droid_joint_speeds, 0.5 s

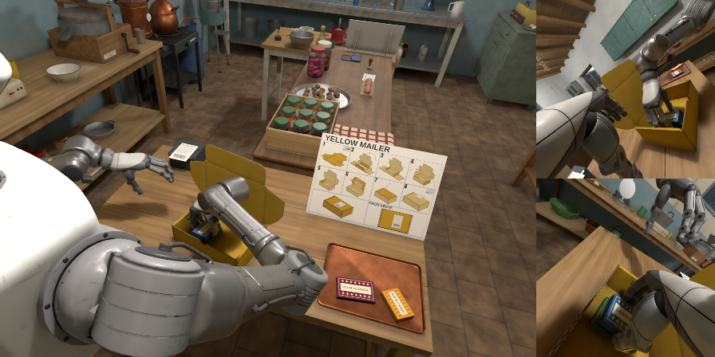R joints 45 21 -64 95 61 -57 -20, 531 90 47, 0 0 -100, -1 100 0, 54, tips 13 14 134, 25 83 136, 7 84 136, -11 85 131. L joints -3 60 -22 131 53 -31 -1, 505 260 173, 30 -30 -91, -64 64 -42, 95, tips 10 4 134, 25 -107 135, 6 -107 135, -11 -107 131. Torso joints 811. Base. Camera -33 -444 885, 68 37 -63, 51 -86 5

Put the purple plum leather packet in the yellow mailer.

[-0.01, 0.32, 0.23, 0.59, -0.05, -0.28, 0.45, 0.22, -0.005, -0.029, 0.000, 0.000, 0.032, 0.000, 0.000, 0.034, 0.000, 0.000, 0.030, 0.000, 0.00, 0.00, 0.00, 0.01, -0.01, -0.01, 0.01, 0.09, 0.000, 0.000, 0.000, 0.000, 0.000, 0.000, 0.000, 0.000, 0.000, 0.000, 0.000, 0.000, -0.002, 0.000, 0.000, 0.000]
